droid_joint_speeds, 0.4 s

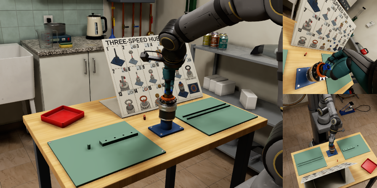R joints -22 4 -22 111 -36 43 68, 490 -65 137, 0 0 -100, 70 -72 0, 16, tips 12 25 104, 20 53 105, 5 54 105. Torso joints 532. Base. Camera -108 461 422, 76 -54 -36, -57 -82 3

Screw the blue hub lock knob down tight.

[-0.06, 0.14, 0.01, -0.16, -0.03, 0.32, 0.47, 0.99, 0.002, 0.015, -0.010, -0.001, -0.009, -0.004, -0.002, -0.007, -0.004, 0.000, 0.000, 0.000, 0.000]
